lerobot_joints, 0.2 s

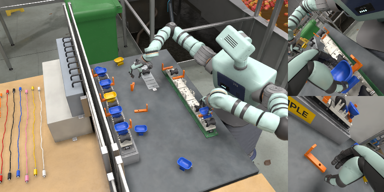R joints 139 120 -120 125 -144 95 -129, 463 -468 914, 0 0 -100, 71 -70 0, 26, tips 13 20 105, 18 59 105, 3 59 106. L joints 117 65 -77 122 -68 66 129, 377 28 952, -3 2 -100, 33 94 1, 38, tips 13 -14 104, 18 -65 105, 3 -65 105. Torso joints 121. Base. Camera 1178 563 1904, -44 -59 -68, -79 61 -2
{"right_j1.pos": 139.4, "right_j2.pos": 119.5, "right_j3.pos": -119.5, "right_j4.pos": 125.5, "right_j5.pos": -144.3, "right_j6.pos": 94.5, "right_j7.pos": -129.2, "right_grip.pos": 33, "right_thumb_x.pos": 13.0, "right_thumb_y.pos": 19.8, "right_thumb_z.pos": 104.6, "right_index_x.pos": 17.9, "right_index_y.pos": 58.8, "right_index_z.pos": 105.2, "right_middle_x.pos": 3.3, "right_middle_y.pos": 58.8, "right_middle_z.pos": 105.7, "left_j1.pos": 116.8, "left_j2.pos": 64.6, "left_j3.pos": -77.0, "left_j4.pos": 121.8, "left_j5.pos": -67.7, "left_j6.pos": 65.6, "left_j7.pos": 129.2, "left_grip.pos": 47, "left_thumb_x.pos": 12.8, "left_thumb_y.pos": -14.3, "left_thumb_z.pos": 104.2, "left_index_x.pos": 18.2, "left_index_y.pos": -64.6, "left_index_z.pos": 105.3, "left_middle_x.pos": 3.3, "left_middle_y.pos": -65.2, "left_middle_z.pos": 104.9, "t1.pos": 120.6, "forward.pos": 0.0, "left.pos": 0.0, "turn_left.pos": 0.0}

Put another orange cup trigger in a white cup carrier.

{"right_j1.pos": 136.5, "right_j2.pos": 113.6, "right_j3.pos": -123.8, "right_j4.pos": 122.2, "right_j5.pos": -143.4, "right_j6.pos": 86.3, "right_j7.pos": -120.8, "right_grip.pos": 33, "right_thumb_x.pos": 12.5, "right_thumb_y.pos": 19.6, "right_thumb_z.pos": 103.9, "right_index_x.pos": 17.9, "right_index_y.pos": 58.9, "right_index_z.pos": 105.3, "right_middle_x.pos": 3.3, "right_middle_y.pos": 59.0, "right_middle_z.pos": 105.8, "left_j1.pos": 115.4, "left_j2.pos": 62.8, "left_j3.pos": -77.5, "left_j4.pos": 118.6, "left_j5.pos": -65.5, "left_j6.pos": 68.2, "left_j7.pos": 126.9, "left_grip.pos": 29, "left_thumb_x.pos": 13.8, "left_thumb_y.pos": -34.5, "left_thumb_z.pos": 99.5, "left_index_x.pos": 17.7, "left_index_y.pos": -50.4, "left_index_z.pos": 102.4, "left_middle_x.pos": 3.4, "left_middle_y.pos": -57.0, "left_middle_z.pos": 103.1, "t1.pos": 120.4, "forward.pos": -0.1, "left.pos": -0.1, "turn_left.pos": 0.0}
